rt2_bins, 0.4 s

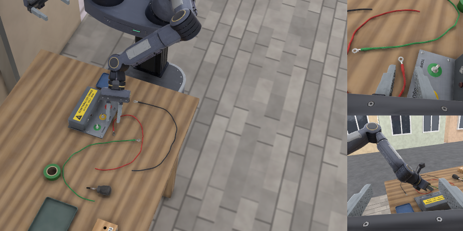R 414 -177 299, 23 97 -7, 97 -23 1, 110. L 635 169 42, 71 21 -67, 28 -96 0, 31. Camera 1550 689 1571, -55 -16 -82, -38 92 7

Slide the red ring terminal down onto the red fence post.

0 128 128 128 128 128 128 0 135 132 121 128 128 126 220
